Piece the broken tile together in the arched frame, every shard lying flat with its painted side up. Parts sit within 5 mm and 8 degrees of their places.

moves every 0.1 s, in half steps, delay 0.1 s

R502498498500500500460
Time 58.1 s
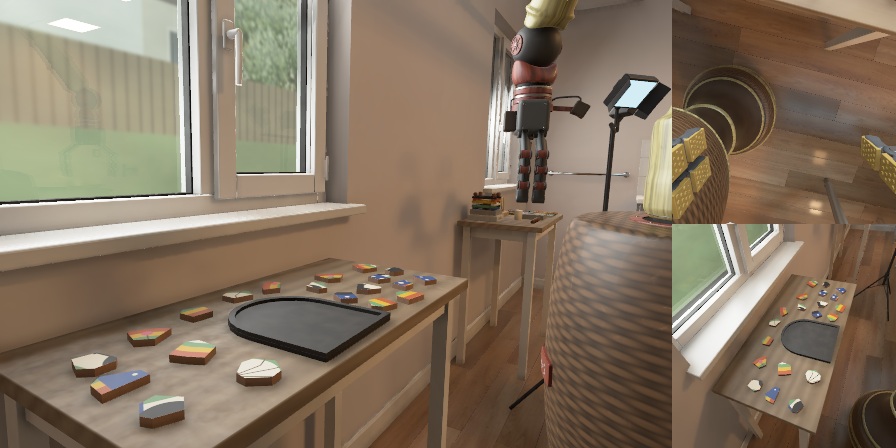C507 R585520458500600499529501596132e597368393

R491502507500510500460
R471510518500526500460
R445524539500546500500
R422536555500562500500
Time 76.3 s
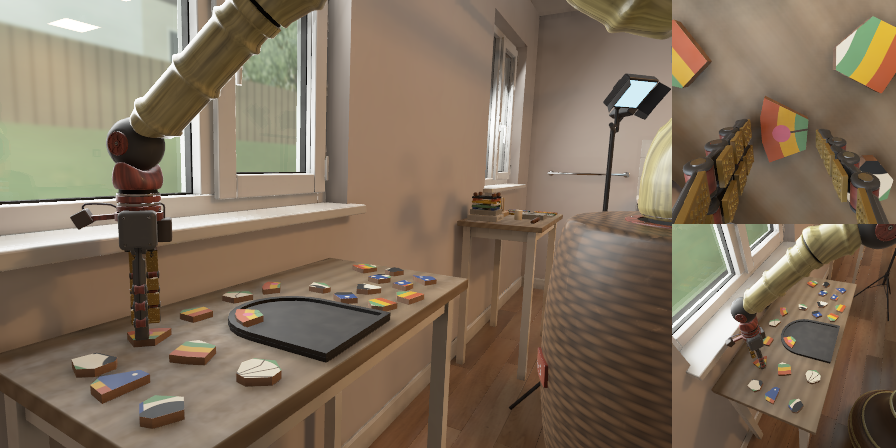C507 R420570422500600500532500405061e503437396

R502500500
hold
hold
hold
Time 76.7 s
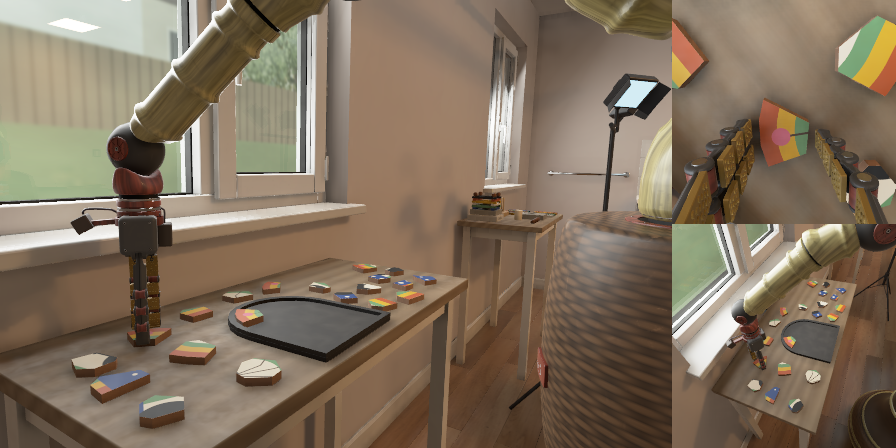C507 R421571422500600500533500406057e502438396

hold
hold
hold
R504498500500500500494
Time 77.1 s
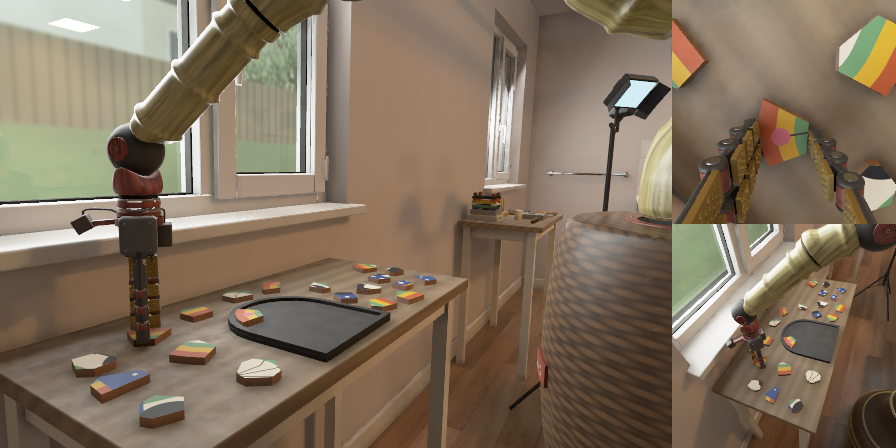C507 R421571422500600500533500406045e502438396

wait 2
R504482502500498500500
R508466505500494500500
R521450516500488502500
R541448531498480500500
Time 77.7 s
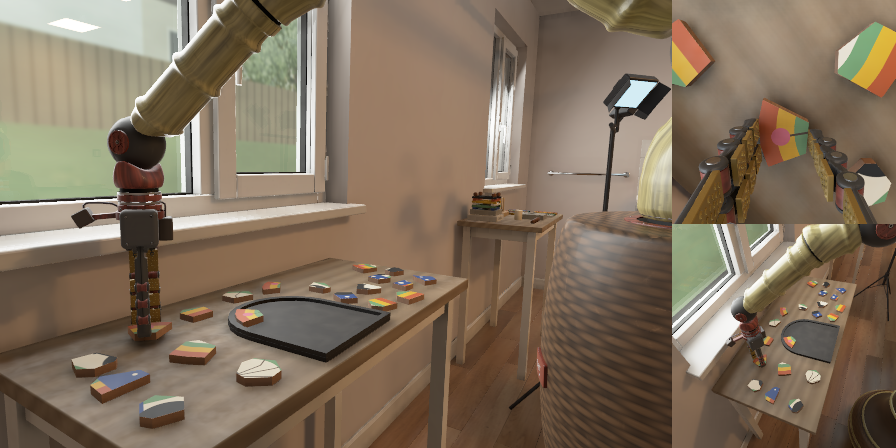C507 R421567422500600501536501407045e503435396

R563456551498468500500
R580468567500456498500
R591486575500450498500
R593494574500448498500
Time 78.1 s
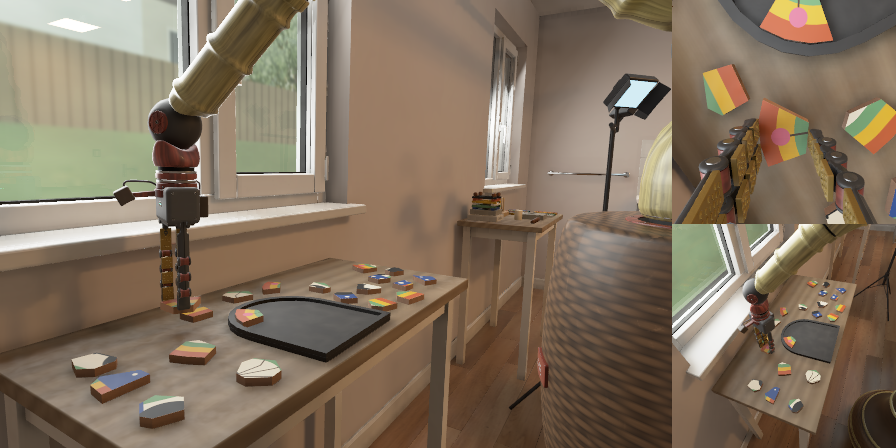C507 R434560433500600500557500418045e510424401

R591498575500448498500
R588498573502450500500
R577504562502454500500
R564512549500460498500
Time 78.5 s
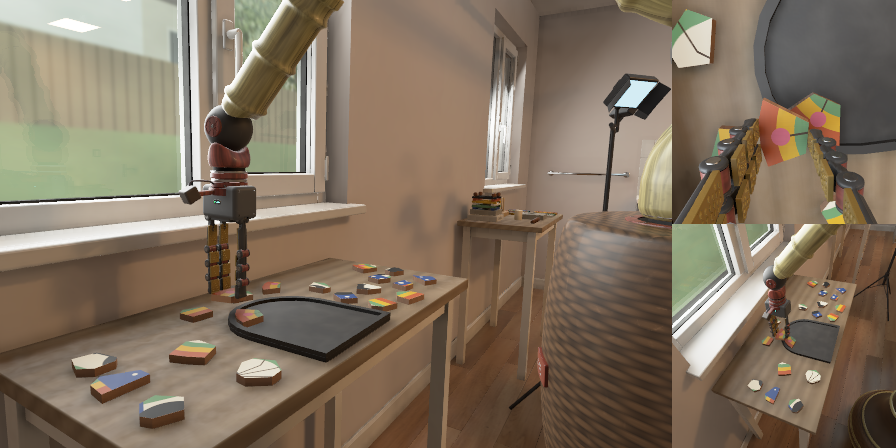C507 R451560448499600500582501443045e519418409

R543514532500470498500
R528512520500480498500
R515506509502490500500
R506500501502496500500
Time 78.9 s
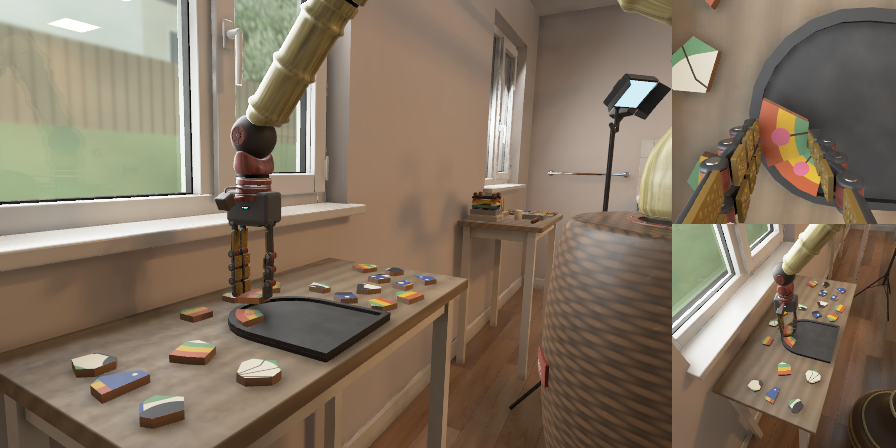C507 R459564455500600500592500460045e523418415

hold
hold
hold
hold
R502502500
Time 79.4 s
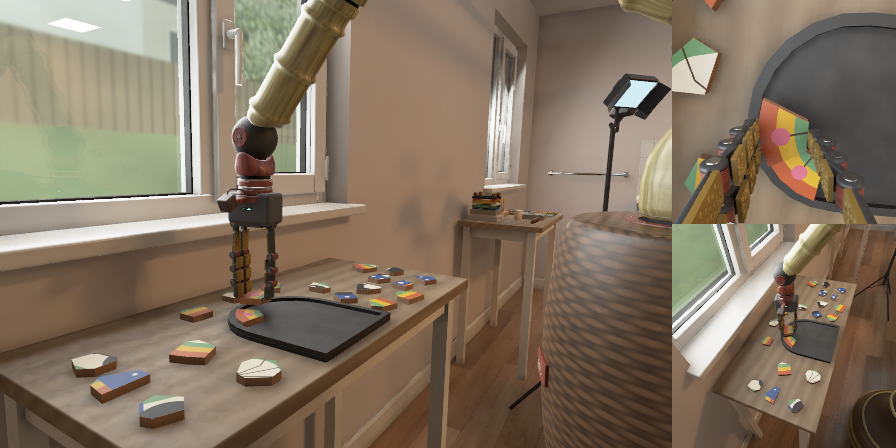C507 R460564455500600500592500461045e523418415

R502510500
R502518500
R502518498
R498514496
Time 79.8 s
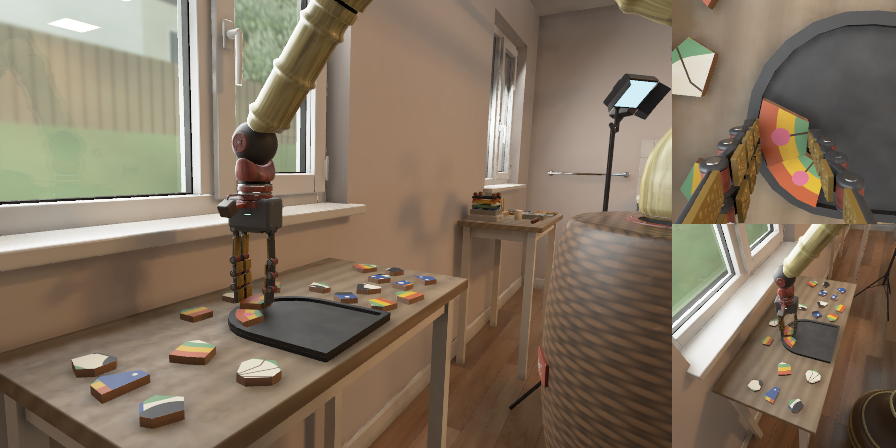C507 R460567455500600500592500460045e522420415

R496508494
R496502494
R498498496
hold
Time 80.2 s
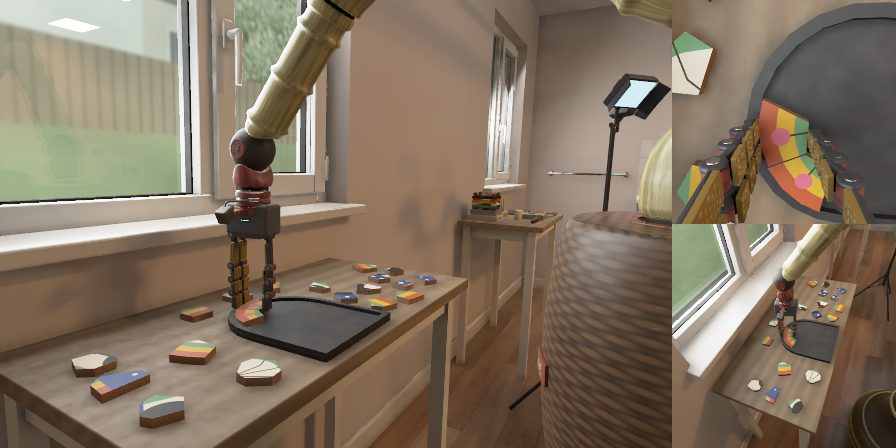C507 R459569454500600500592500460045e521421416

hold
R502498500500500500510
R502498500500500500507
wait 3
R500496498
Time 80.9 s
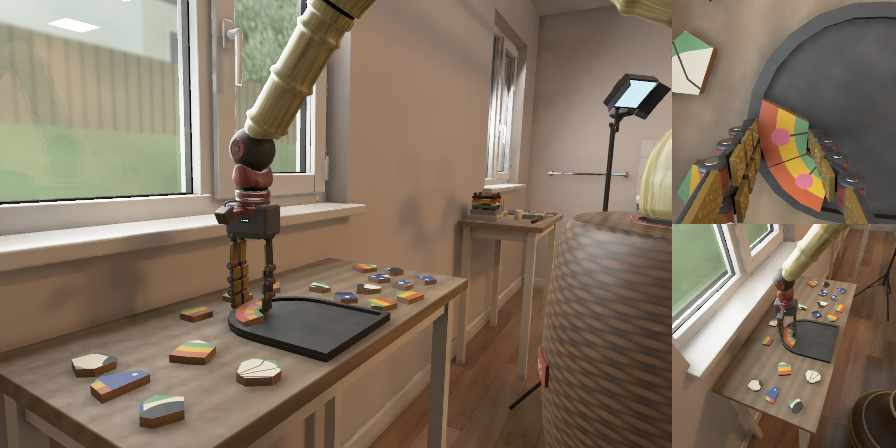C507 R459569454500600500592500460052e521422416

hold
hold
hold
R504482500500498500500
R506468505500494500521
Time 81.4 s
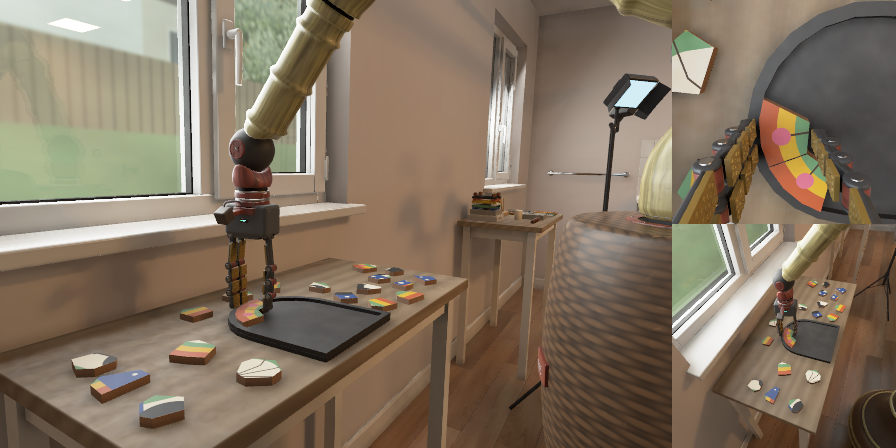C507 R458569454500600500592500460052e521422416

R516454523500492500500
R532454543500488500500
R551466578500480500500
R567484603500472500500
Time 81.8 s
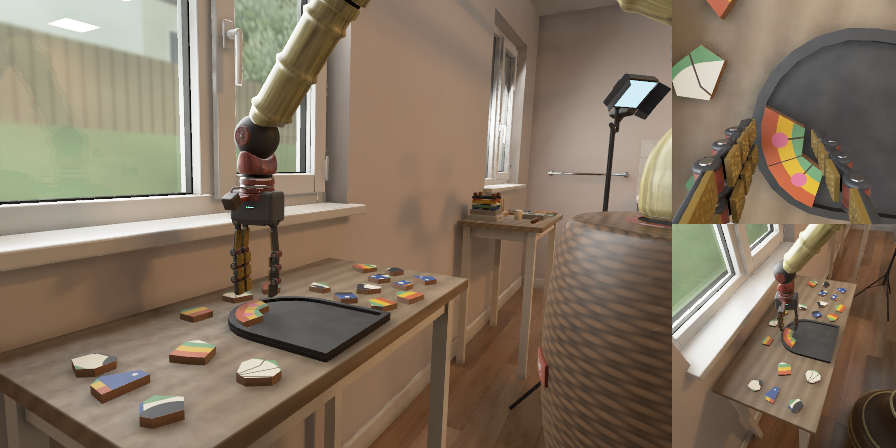C507 R462561460500600500594500467053e526416419

R574496616500466500500
R574496618500466500500
R574496616500466498500
R574496614502466498500
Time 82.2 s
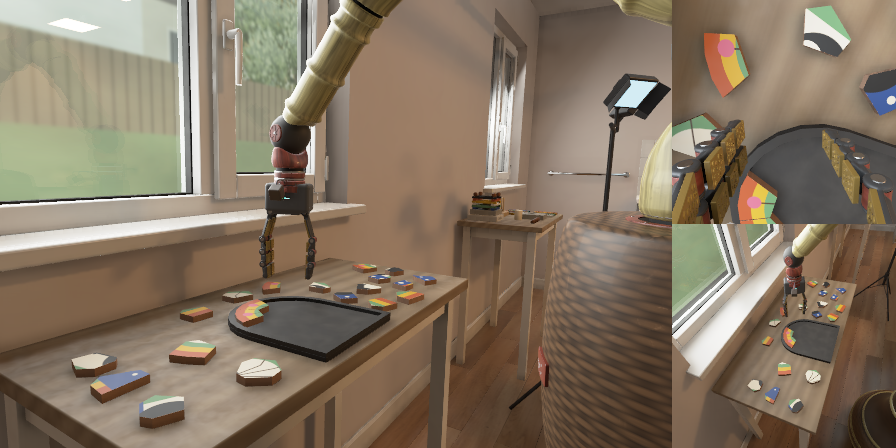C507 R474560481499600499599501487073e533418429

R574496612502466500500
R574496612502466500500
R574494614502466500500
R574496614502466500500
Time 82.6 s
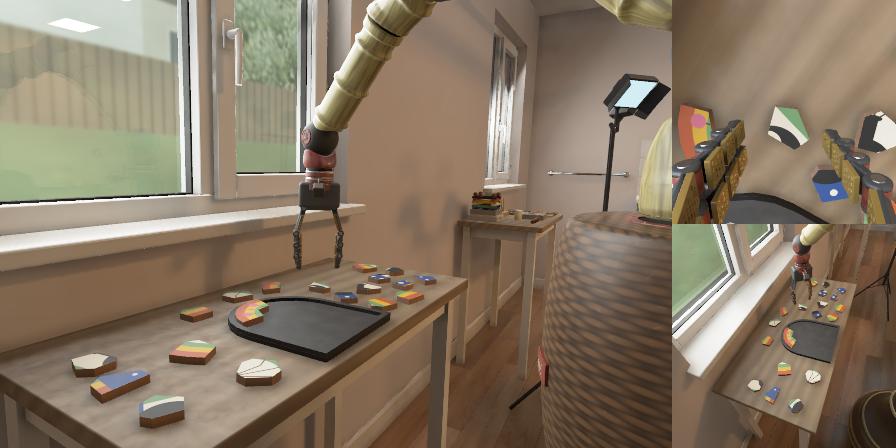C507 R489560504500600499599501510073e541423441

R574496614502466500500
R574496614502466500500
R574502614504466498500
R572508610504466498500
